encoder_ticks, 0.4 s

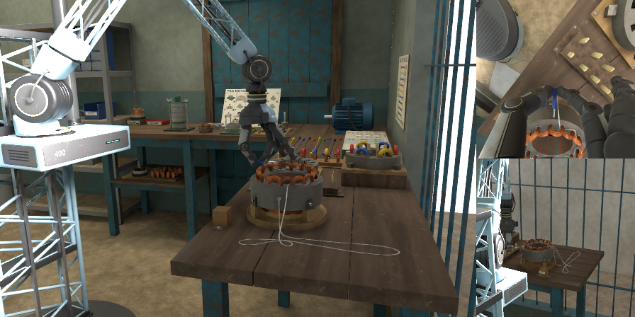R joints -27 33 5 108 -4 39 -13, 606 341 129, 1 0 -100, 68 74 0, 3, tips 0 -16 176, 30 107 170, 0 11 178, -30 110 169. Torso joints 497. Base. Camera 1075 -780 406, -42 88 -22, 90 43 -3
1742,2419,2105,3273,2006,2494,1895,3,0,-16,176,30,107,170,0,11,178,-30,110,169,497,0,0,2048

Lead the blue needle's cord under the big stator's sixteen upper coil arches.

1787,2385,2142,3344,1984,2464,1746,0,0,-4,172,30,100,174,0,-5,171,-30,99,175,497,0,0,2048
